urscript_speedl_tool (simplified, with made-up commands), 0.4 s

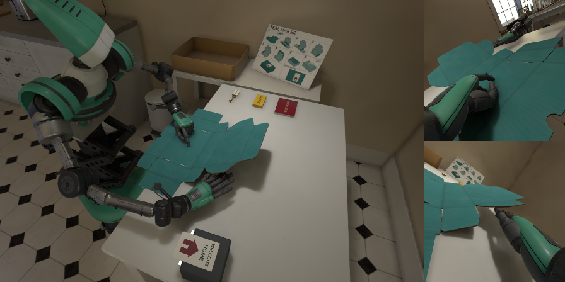R 0 734 481, 42 82 38, 69 -56 45, 29, tips 55 104 75, 26 141 100, 4 154 101, -17 145 98, -40 123 85. L -132 743 779, 7 92 -38, -63 34 70, 0, tips 32 -78 95, 30 -113 120, 5 -40 64, -10 -38 59, -22 -37 54. Base. Camera 1476, 0 69 72, 100 -1 0

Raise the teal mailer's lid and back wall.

right: speedl(in_tool([0.073, 0.022, -0.105, 0.10, 0.42, -0.11]), a=5)
right: rq_move(180)
right: set_thumb([0.000, 0.000, 0.000])
right: set_index([0.000, 0.000, 0.000])
right: set_middle([0.000, 0.000, 0.000])
right: set_ring([0.000, 0.000, 0.000])
right: set_little([0.000, 0.000, 0.000])
left: speedl(in_tool([0.000, 0.000, 0.000, 0.00, 0.00, 0.00]), a=5)
left: rq_move(255)
left: set_thumb([0.000, 0.000, 0.000])
left: set_index([-0.003, 0.007, 0.004])
left: set_middle([0.000, 0.000, 0.000])
left: set_ring([0.000, 0.000, 0.000])
left: set_little([0.000, 0.000, 0.000])
set_base([0.000, 0.000, 0.000])
